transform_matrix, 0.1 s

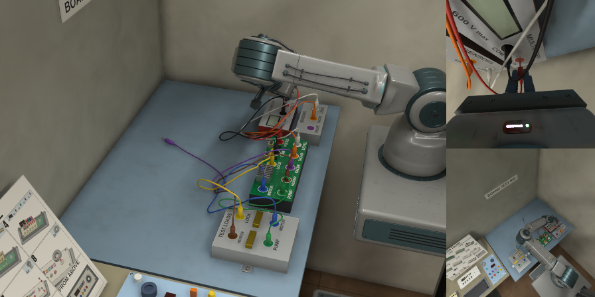R 429 -401 81, -24 -66 -71, 94 -35 1, 11. Base. Camera 215 1172 1008, 21 -78 -58, -96 -26 1
matrix: 0.256 0.936 -0.244 0.429 0.664 -0.353 -0.659 -0.401 -0.703 0.007 -0.712 0.081; gripper: 0.011
base: 0.000 0.000 0.000

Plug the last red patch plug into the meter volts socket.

matrix: 0.255 0.936 -0.243 0.429 0.665 -0.353 -0.659 -0.401 -0.702 0.007 -0.712 0.076; gripper: 0.000
